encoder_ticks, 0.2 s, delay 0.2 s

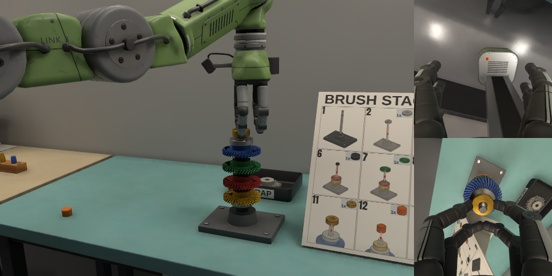R joints 40 31 48 34 118 150 72, 508 -552 203, 0 1 -100, 99 12 0, 25, tips 19 -20 146, 18 21 146, -18 5 141, -18 -6 141. L joints -4 -61 95 84 106 163 -159, 346 177 166, 0 0 -100, 0 -100 0, 126, tips 18 74 147, 18 -74 147, -18 -74 147, -18 74 147. Torso joints 740. Base. Camera -233 -551 360, 97 11 -23, 11 -99 -4
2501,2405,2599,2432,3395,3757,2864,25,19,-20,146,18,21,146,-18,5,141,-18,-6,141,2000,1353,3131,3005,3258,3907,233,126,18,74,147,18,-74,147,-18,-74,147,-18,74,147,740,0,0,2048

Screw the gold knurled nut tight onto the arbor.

2508,2363,2598,2507,3313,3852,3398,11,18,2,137,18,-12,131,-18,-9,133,-18,9,133,2000,1358,3121,3010,3261,3904,236,126,18,74,147,18,-74,147,-18,-74,147,-18,74,147,742,0,0,2048
